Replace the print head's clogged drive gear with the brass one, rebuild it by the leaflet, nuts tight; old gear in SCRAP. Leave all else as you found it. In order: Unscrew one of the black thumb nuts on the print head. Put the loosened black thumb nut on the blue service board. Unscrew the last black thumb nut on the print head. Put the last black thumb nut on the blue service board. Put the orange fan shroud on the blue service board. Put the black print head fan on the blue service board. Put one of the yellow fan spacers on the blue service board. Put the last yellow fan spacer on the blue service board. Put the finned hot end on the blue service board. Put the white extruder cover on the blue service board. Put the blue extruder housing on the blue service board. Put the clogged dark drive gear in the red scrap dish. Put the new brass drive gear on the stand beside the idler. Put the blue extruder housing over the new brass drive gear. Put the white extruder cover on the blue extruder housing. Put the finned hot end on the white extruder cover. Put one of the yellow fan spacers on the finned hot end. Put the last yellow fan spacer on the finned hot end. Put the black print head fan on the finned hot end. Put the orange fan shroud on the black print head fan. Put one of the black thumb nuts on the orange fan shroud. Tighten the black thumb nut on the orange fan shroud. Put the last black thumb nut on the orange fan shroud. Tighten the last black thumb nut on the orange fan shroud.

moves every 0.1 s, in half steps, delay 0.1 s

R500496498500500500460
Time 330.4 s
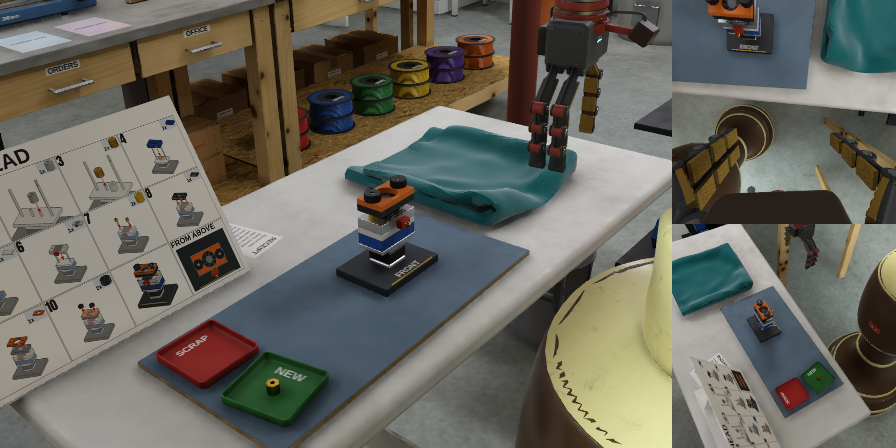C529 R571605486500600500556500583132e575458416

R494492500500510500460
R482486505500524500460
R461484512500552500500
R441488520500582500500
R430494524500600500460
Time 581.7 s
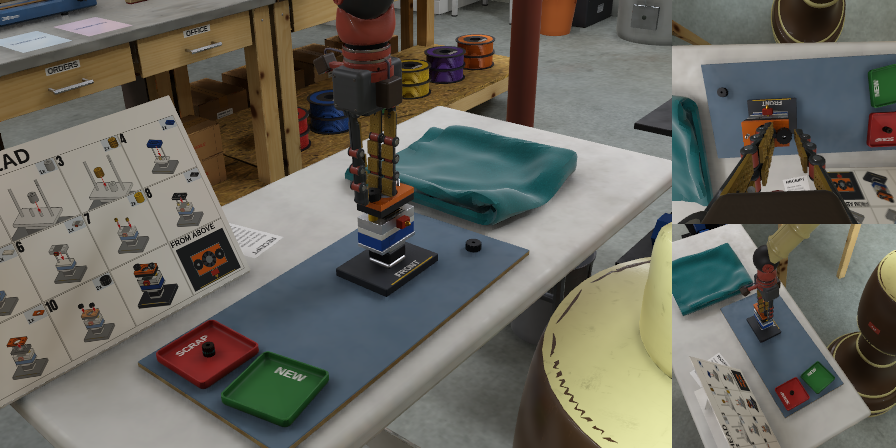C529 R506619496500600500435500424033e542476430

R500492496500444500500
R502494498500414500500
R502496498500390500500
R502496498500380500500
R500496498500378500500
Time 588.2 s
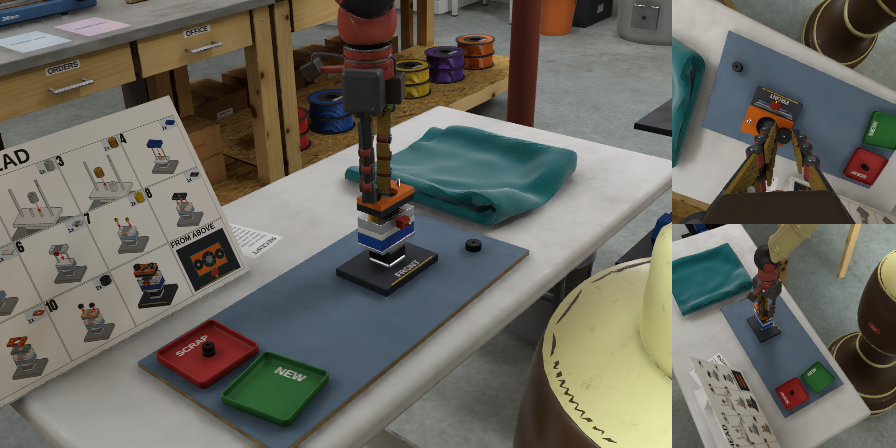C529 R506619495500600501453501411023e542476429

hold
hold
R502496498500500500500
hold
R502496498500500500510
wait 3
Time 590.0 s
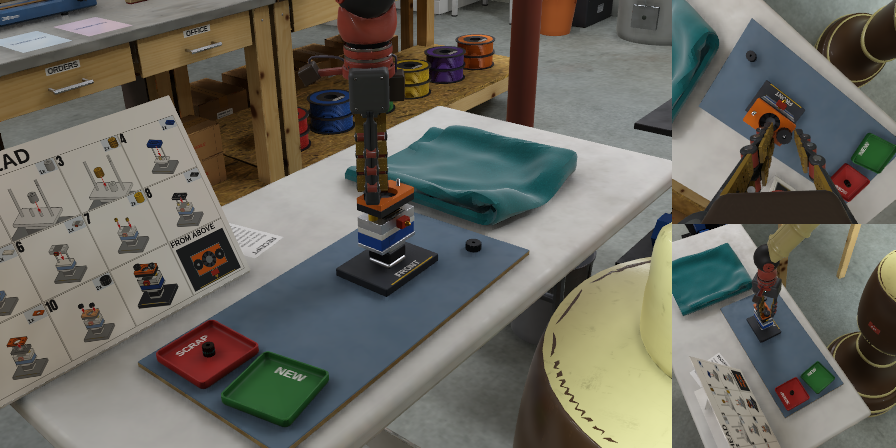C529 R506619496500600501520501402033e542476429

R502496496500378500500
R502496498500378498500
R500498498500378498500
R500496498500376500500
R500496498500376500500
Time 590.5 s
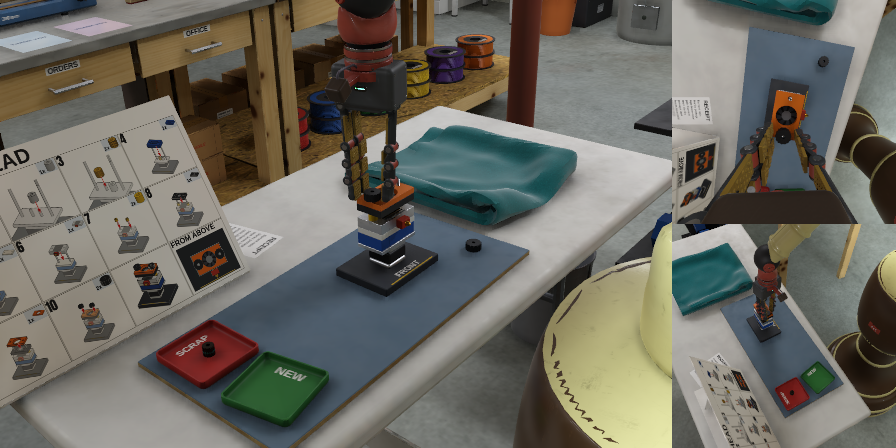C529 R506619496500600501597500474033e542476429

R502496498502378500500
R500496498502378500500
R500496498500378500500
R500496498500378500500
R500498498500378498500
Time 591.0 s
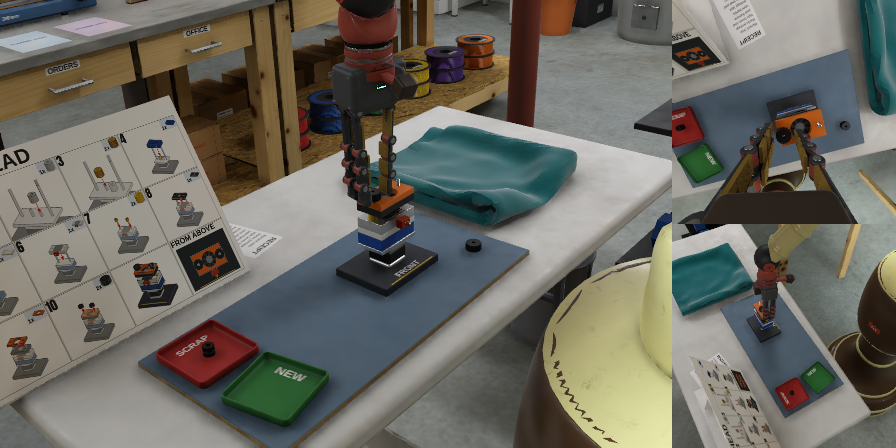C529 R506619496499600501566500575033e542476429

R500496498502378498500
R500496498502378500500
R500496496500378500500
R502496496500378500500
R500496498500378500500
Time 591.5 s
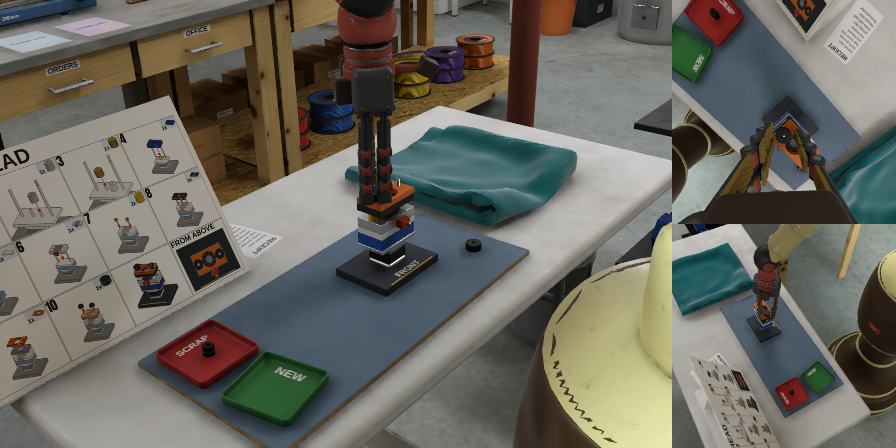C529 R506619496500600501463499593033e542476429

R500496498500378500500
R500496496502376500500
R500496496502376500500
R500496496502386500500
R500498498500428500500
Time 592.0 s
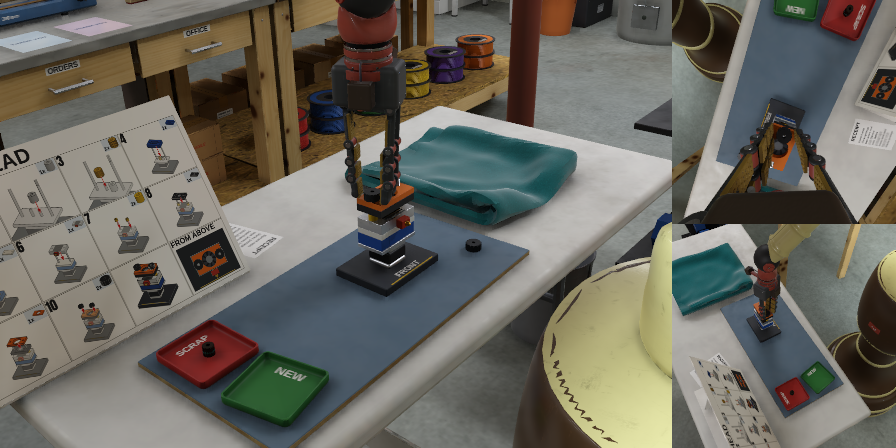C529 R506619496500600501400500509033e542476429

R500498498500472500500
hold
hold
R502496496500500500485
hold
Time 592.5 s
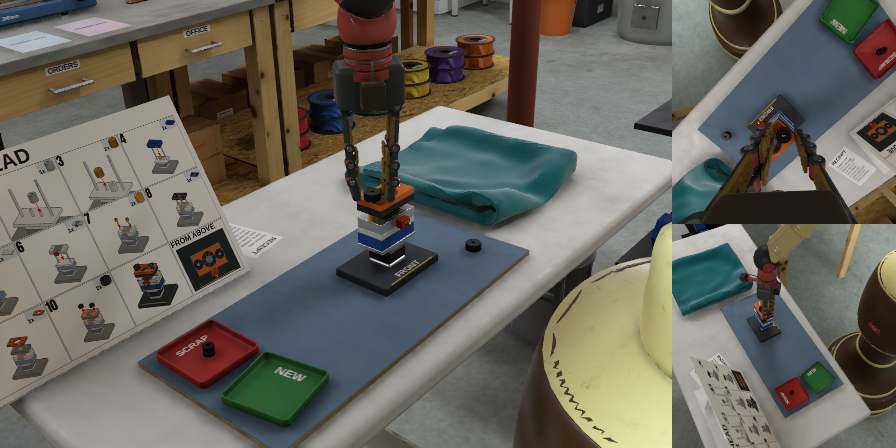C529 R506619496500600501401500487033e542476429

hold
R500496498
hold
hold
hold
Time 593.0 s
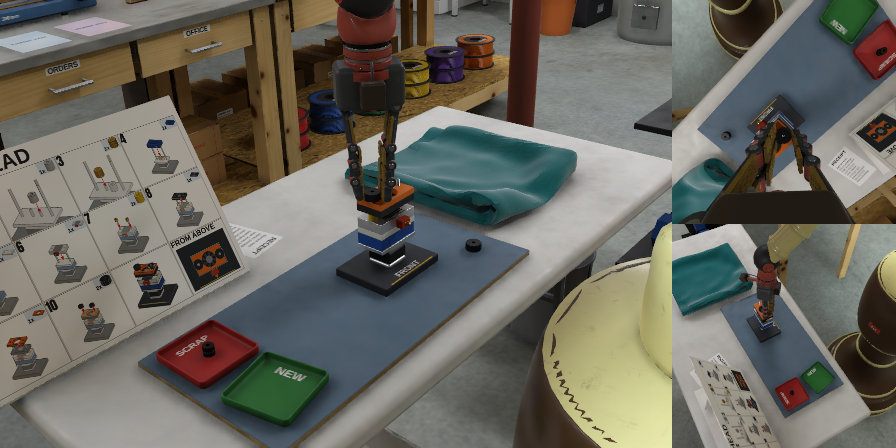C529 R506619496500600501401500487023e542476429

hold
R502496496500506500494
R502496496500528500500
R502496496500556500500
R502496496500586500500
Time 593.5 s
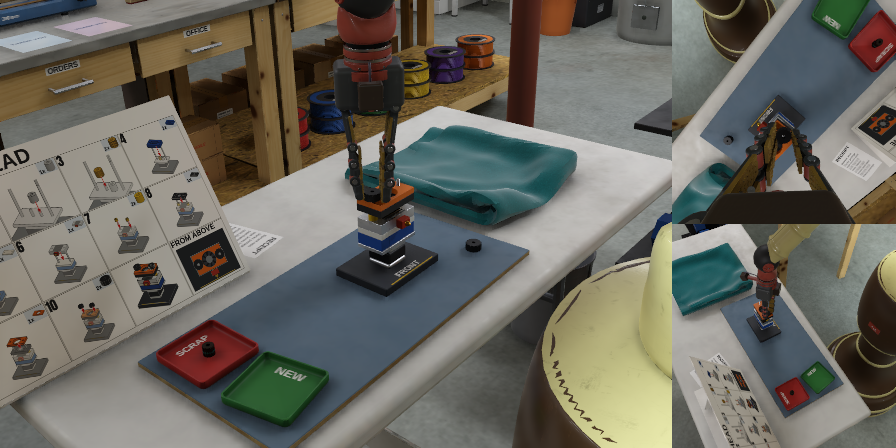C529 R506619496500600501400499506023e542476429

R502496496500610500500
R500496496500620500500
R500496496500624500500
R500496496500624500500
R500496498500622502500
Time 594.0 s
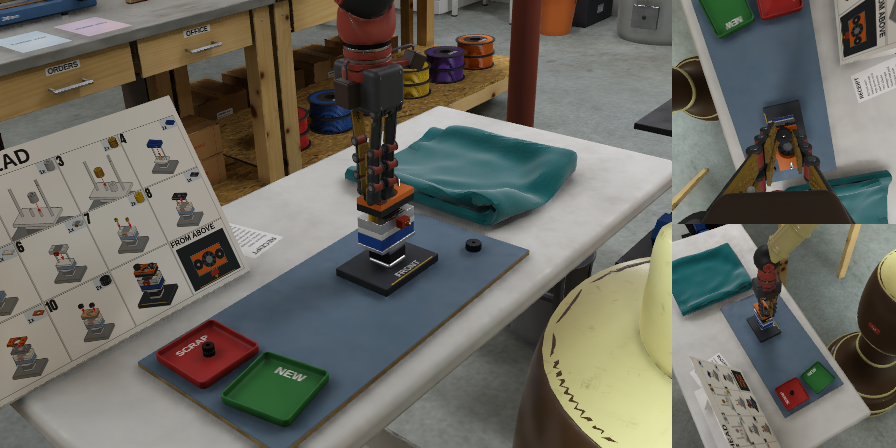C529 R506619496500600501456499590023e542476429

R500496498500622502500
R500496498500622502500
R500496498500622500500
R500496498500624500500
R500496498500624502500
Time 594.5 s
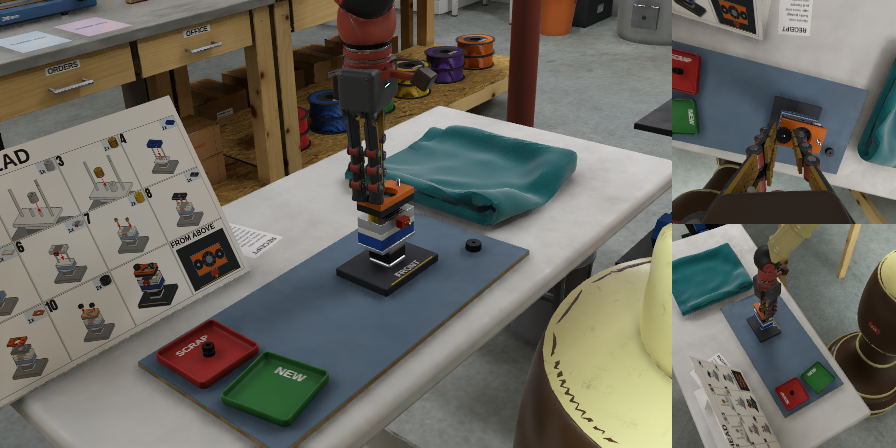C529 R506619496500600501560499580023e542476429

R500496498500622502500
R500496498500622502500
R500496498500622502500
R502496498500622502500
R502496498500622502500
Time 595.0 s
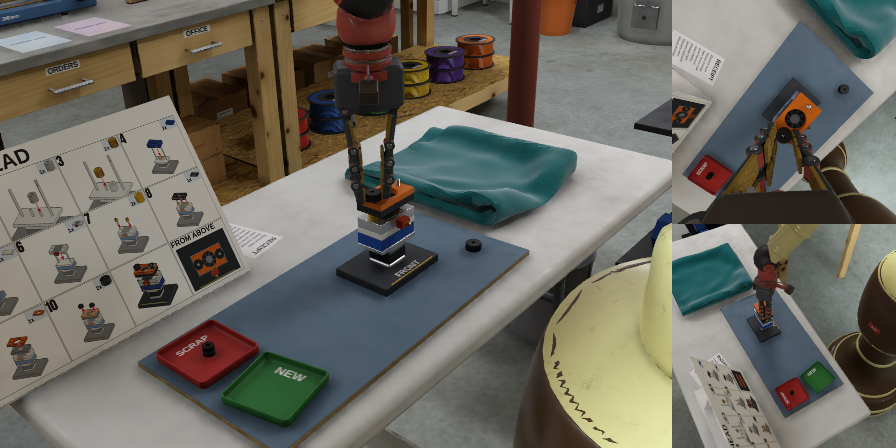C529 R506619495500600501598500483023e542476429

R502496498500624502500
R502496498500624500500
R502496498500622500500
R502496498502622500500
R502496498500622500500
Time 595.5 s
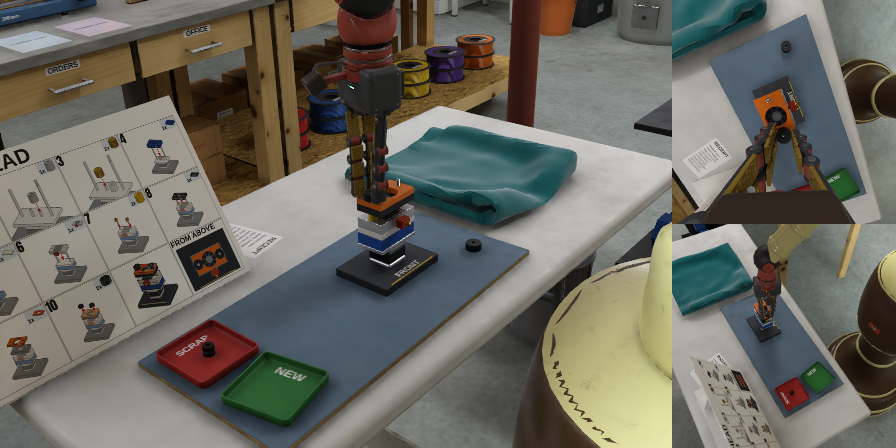C529 R506619495499600500528501404023e542476429

R502496498500622500500
R502496498500622500500
R502496498500616500500
R502496496500574500500
R502496496500528500500
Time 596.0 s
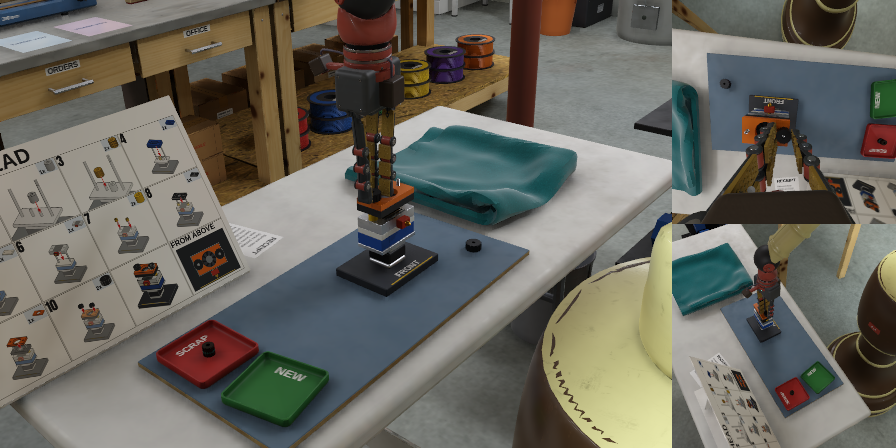C529 R506619496499600501437500423023e542476429

hold
hold
R502496496500500500510
hold
hold
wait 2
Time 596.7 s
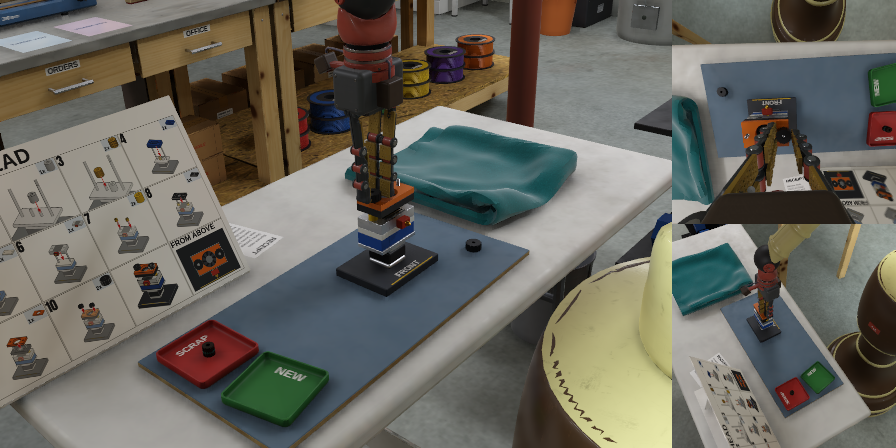C529 R506619495499600501435500424027e542476429

hold
R500498498500494500500
R500496498500472500500
R500494498500444500500
R500494498500414500500
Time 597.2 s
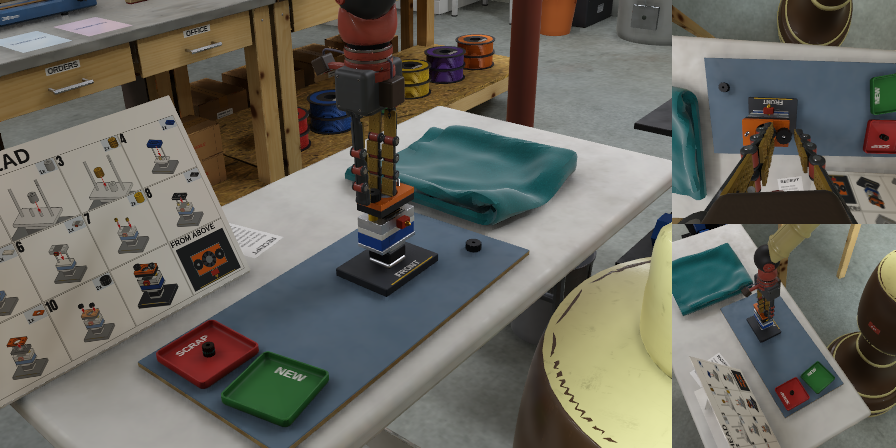C529 R506619496499600501451500413033e542476429

R502496496500390500500
R502498496502380500500
R502496496502378500500
R500496498500378498500
R500496498500378498500
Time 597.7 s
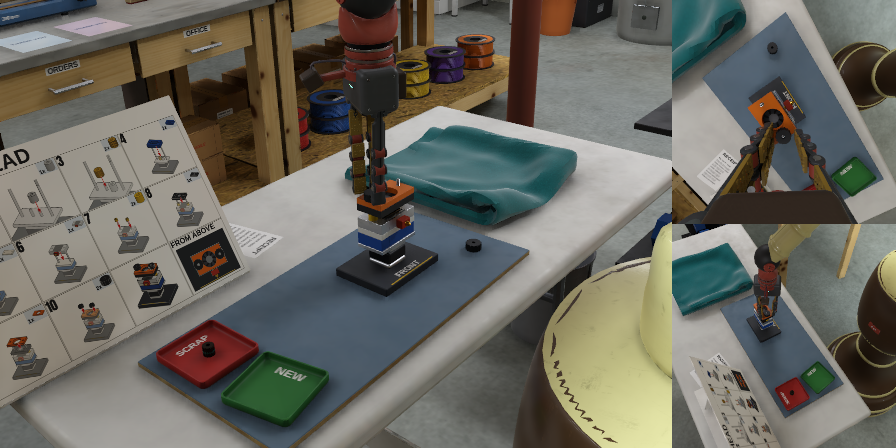C529 R506619495500600501551501414033e542476429

R500498498500378500500
R502496496500378500500
R502496498500376500500
R500496498500376500500
R500496498500378500500
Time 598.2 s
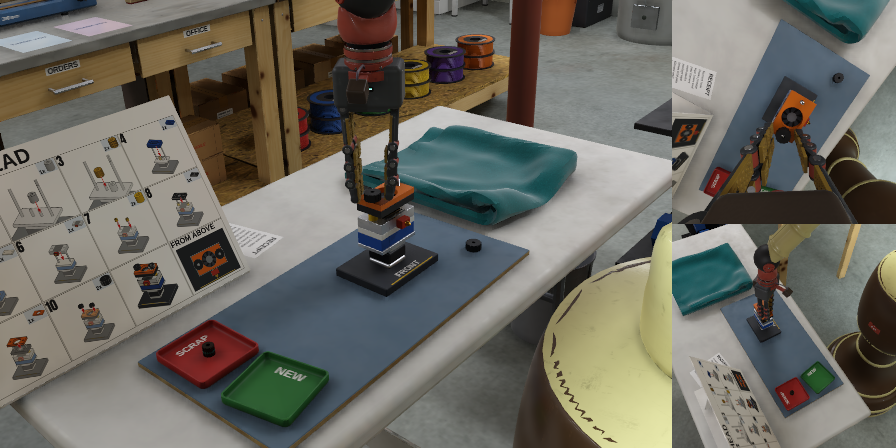C529 R506619496500600500600500508033e542476429

R500496498502378500500
R500496498502378500500
R500496496500378500500
R500496498500378500500
R500498498500378500500
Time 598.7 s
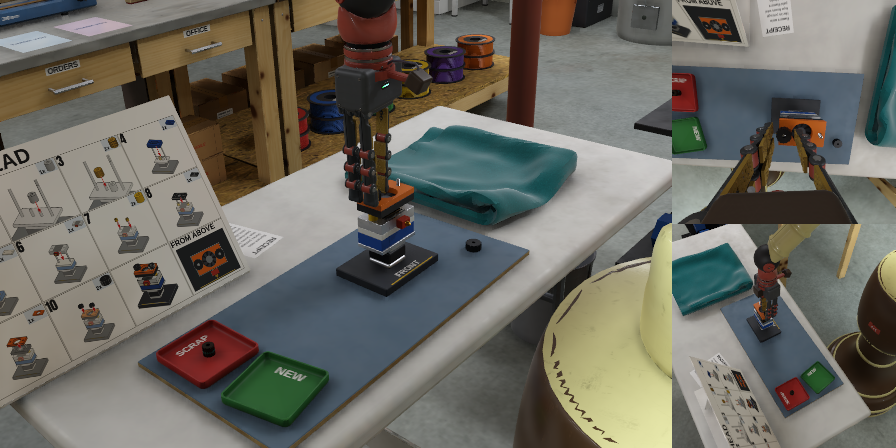C529 R506619496500600500538500592033e542476429

R500498498502378500500
R500496498502378500500
R500494496502378500500
R500496496500378500500
R500498496500376498500
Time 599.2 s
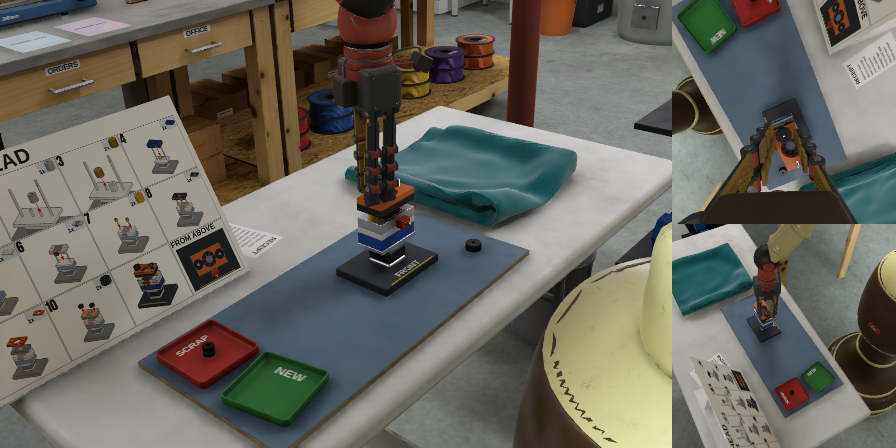C529 R506619495499600501435499576033e542476429

R500498498502376500500
R500496498502378500500
R502494496500386500500
R502496496500426500500
hold
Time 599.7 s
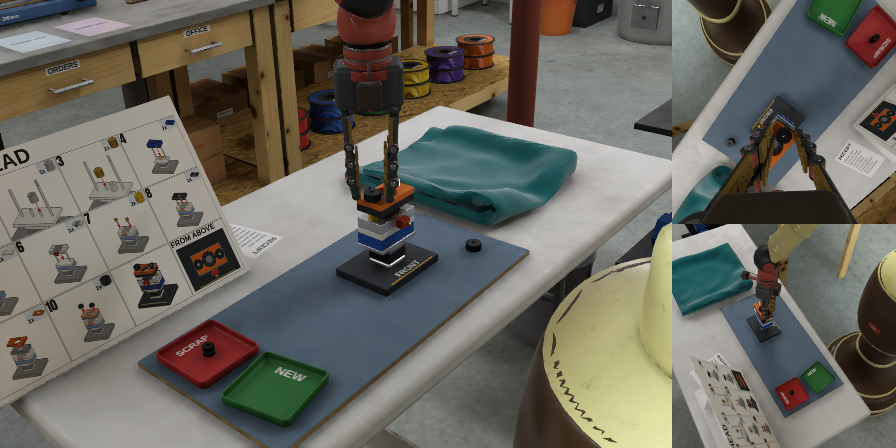C529 R506619496500600501401500488033e542476429

hold
R500496498
R500496498500500500486
hold
hold
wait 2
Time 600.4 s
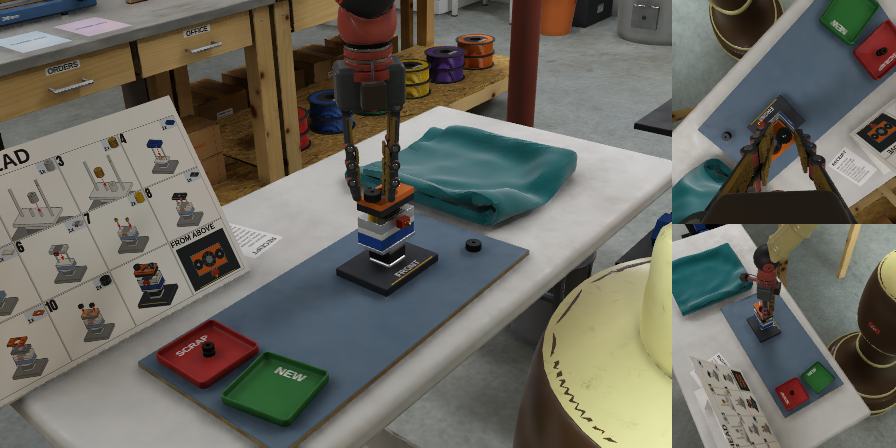C529 R506619496500600500401500487029e542476429

hold
hold
hold
R500496498500504500494
R500496498500528500500
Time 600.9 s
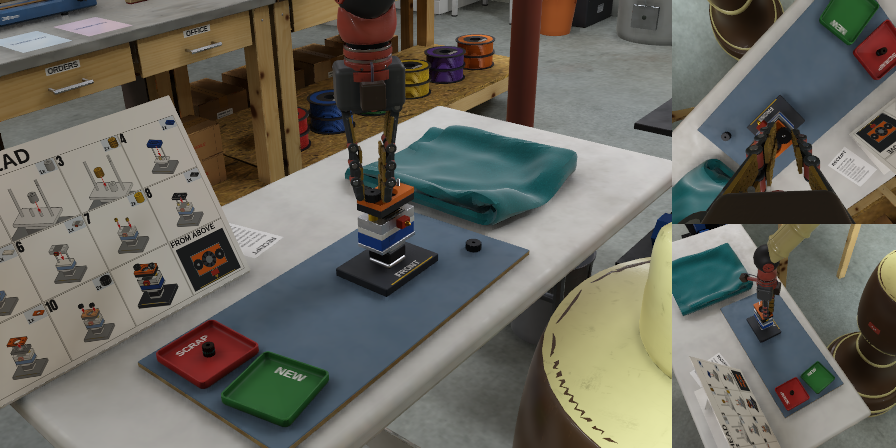C529 R506619496500600500401500488023e542476430

R500496498500556500500
R500496498500586500500
R500496498500608500500
R500496498500620500500
R500496498500622500500
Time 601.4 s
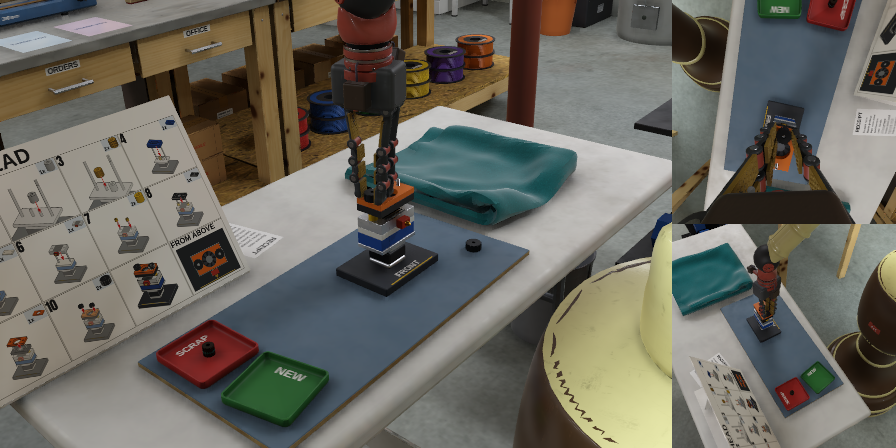C529 R506619496499600501421499562023e542476429

R500496498500624500500
R500496498500624500500
R500496498500622500500
R500496498500622500500
R502496498500622500500
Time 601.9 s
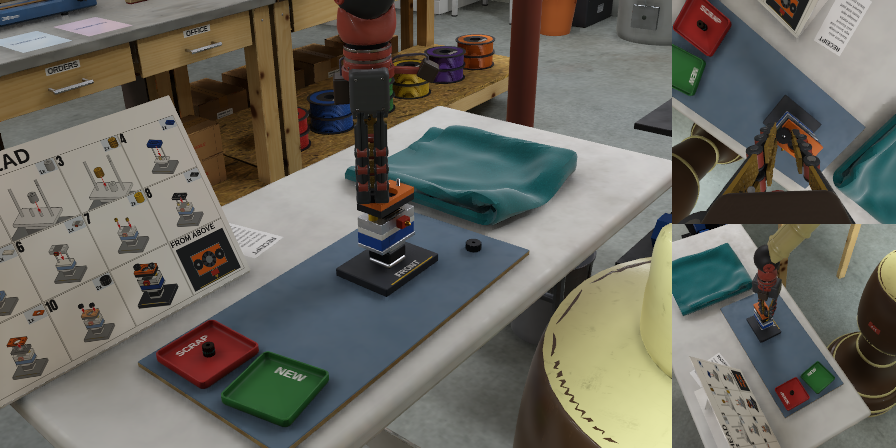C529 R506619496500600501520499598023e542476429

R502496498500622502500
R502496498500622502500
R502496498500624502500
R500496498500624500500
R500496498500622502500
